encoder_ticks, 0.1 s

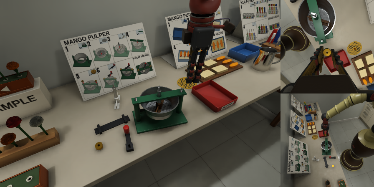R joints 15 18 26 85 0 51 -84, 620 -153 184, 0 -1 -100, 93 -35 1, 25. Torso joints 255. Base. Camera 256 168 506, 72 -24 -65, -37 -93 -7
2214,2255,2340,3015,2045,2625,1096,25,255,0,0,2048

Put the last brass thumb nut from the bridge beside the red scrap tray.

2224,2260,2341,3010,2049,2621,1356,16,255,0,0,2048
